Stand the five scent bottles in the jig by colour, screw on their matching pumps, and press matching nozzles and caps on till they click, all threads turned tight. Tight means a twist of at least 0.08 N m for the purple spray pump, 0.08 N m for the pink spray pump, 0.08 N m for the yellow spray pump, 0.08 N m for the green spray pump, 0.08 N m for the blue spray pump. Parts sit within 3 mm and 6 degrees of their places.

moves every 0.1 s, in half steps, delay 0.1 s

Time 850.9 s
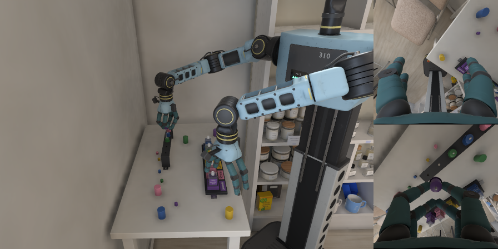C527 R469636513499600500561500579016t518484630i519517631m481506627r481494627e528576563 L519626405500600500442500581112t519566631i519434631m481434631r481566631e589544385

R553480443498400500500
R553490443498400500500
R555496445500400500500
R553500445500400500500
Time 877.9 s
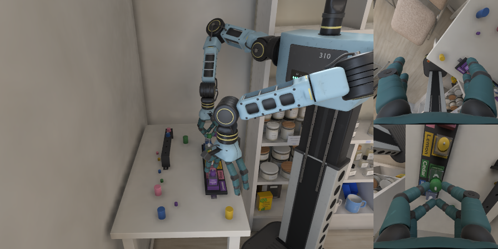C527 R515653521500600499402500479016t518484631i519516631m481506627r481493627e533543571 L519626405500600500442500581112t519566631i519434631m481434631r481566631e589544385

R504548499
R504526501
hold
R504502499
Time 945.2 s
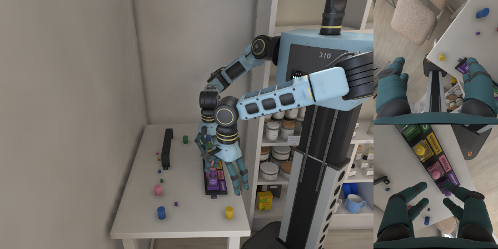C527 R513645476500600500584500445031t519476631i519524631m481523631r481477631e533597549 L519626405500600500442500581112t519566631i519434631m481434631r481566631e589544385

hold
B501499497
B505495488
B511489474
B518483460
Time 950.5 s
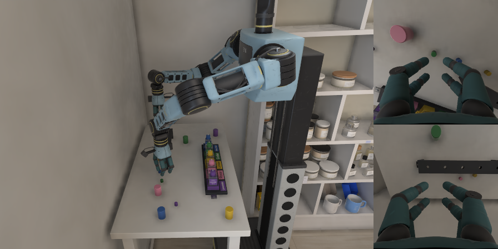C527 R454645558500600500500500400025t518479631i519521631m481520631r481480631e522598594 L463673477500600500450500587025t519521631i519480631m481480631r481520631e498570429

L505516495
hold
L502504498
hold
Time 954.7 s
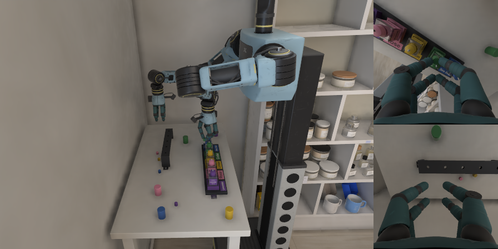C527 R454645558500600500500500400025t518479631i519521631m481520631r481480631e521598594 L518653517499600500448500586009t519512630i519488630m481494628r481506628e497565452

L526512515
L511508504
hold
hold
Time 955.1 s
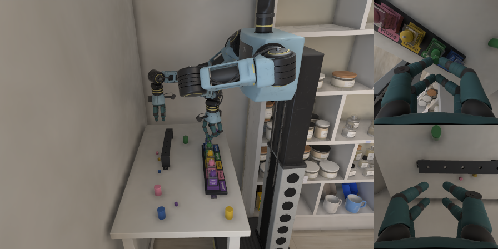C527 R454645558500600500500500400025t518479631i519521631m481520631r481480631e521598594 L521655519500600500448500585009t519512630i519488630m481494628r481506628e498566454

hold
L502504498502500500500
L503508496
L503514496
L503516496502500500500
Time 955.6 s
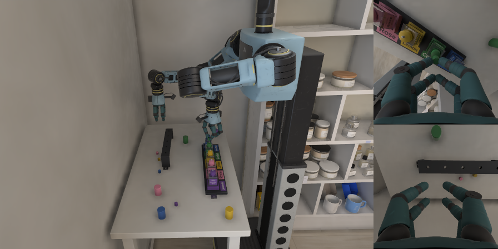C527 R454645558500600500500500400025t518479631i519521631m481520631r481480631e521598594 L521656519500600501448499585009t519512630i519488630m481494628r481506628e498567454

L502516498
L502514498
L502510498
hold
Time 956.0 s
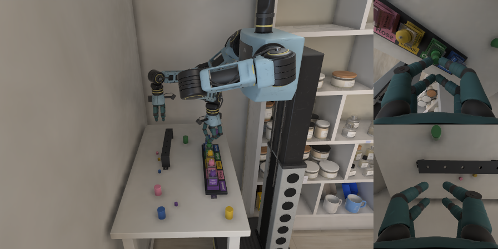C527 R454645558500600500500500400025t518479631i519521631m481520631r481480631e521598594 L521658519500600502448498585009t519512630i519488630m481494628r481506628e498568454

hold
Lt500493497i500511496m500506498r500495498
Lt500498499i500504499m500502499r500498499
Lt500501500i500499500m500499500r500501500
Lt500503500i500497500m500497500r500503500
Lt500503500i500496500m500497500r500503500
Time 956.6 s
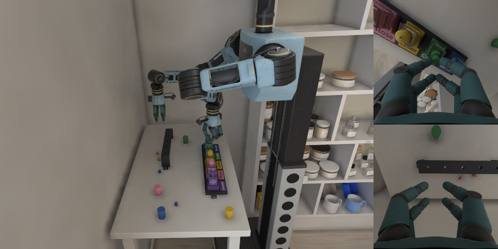C527 R454645558500600500500500400025t518479631i519521631m481520631r481480631e521598594 L521659519499600502448498585012t519514630i519486630m481492628r481508628e498568454

hold
Li500499500m500496501r500504501
Lt500502501i500499501m500494502r500506502
Li500499501m500493503r500507503
Li500498501m500494502r500506502
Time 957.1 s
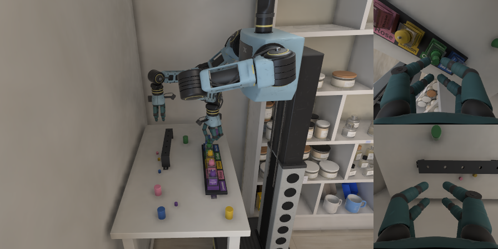C527 R454645558500600500500500400025t518479631i519521631m481520631r481480631e521598594 L521659519500600502448498585017t519517630i519483630m481488629r481512629e498568454

L502496498t500501500m500496501
L502478498
L497460495500506500500t500503500i500497500m500496500r500504500
L469452482500524500500
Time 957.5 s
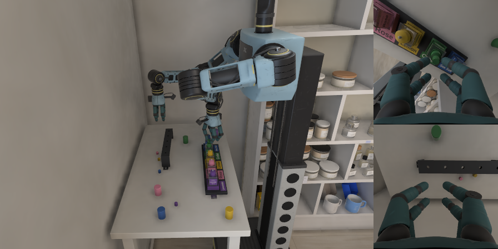C527 R454645558500600500500500400025t518479631i519521631m481520631r481480631e521598594 L521658519500600502448498585020t519518631i519482631m481483631r481517631e498568454

L437456466500548500500
L407474453500574500500
L392494446500590500500
L390508446498600500500
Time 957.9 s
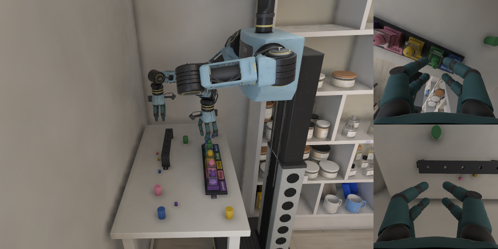C527 R455645558500600500500500400025t518479631i519521631m481520631r481480631e521598594 L513651515500600502468498595025t519521631i519479631m481480631r481520631e496561448

L396516447498602502500
L401520450500604502500
L407522453500604502500
L409526453500604502500
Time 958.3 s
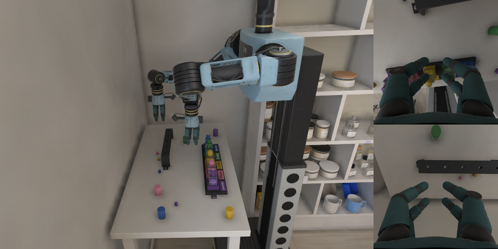C527 R454645558500600500500500400025t518479631i519521631m481520631r481480631e522598594 L495653506501600501525499597025t519521631i519479631m481479631r481521631e495559440

L409526455500604502500
L409530455500604500500
L409534455500604502500
L407542453500604502500
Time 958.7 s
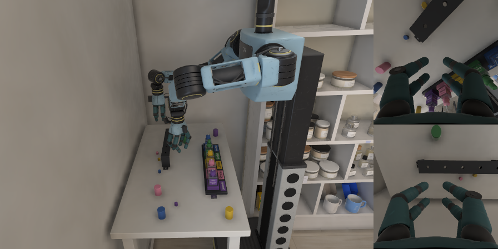C527 R454645558500600500500500400025t518479631i519521631m481520631r481480631e522598594 L479658499501600500574499567025t519521631i519479631m481479631r481521631e496561436

L405548452502604502500
L409560453502598502500
L420568459502588502500
L443568469500568502500
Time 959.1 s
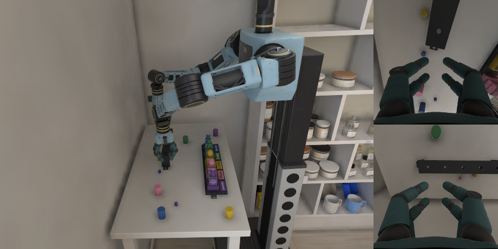C527 R454645558500600500500500400025t518479631i519521631m481520631r481480631e522598594 L463666491501600500599499514025t519521631i519479631m481479631r481521631e497568437

L467558482500546502500
L487538492500526502500
hold
hold
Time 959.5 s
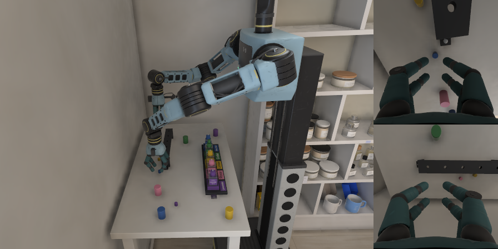C527 R454645558500600500500500400025t518479631i519521631m481520631r481480631e522598594 L455676487501600500598499482025t519521631i519479631m481479631r481521631e500578442

hold
hold
L502512500500500502500
L502524498t500495500i500505500m500504500r500496500
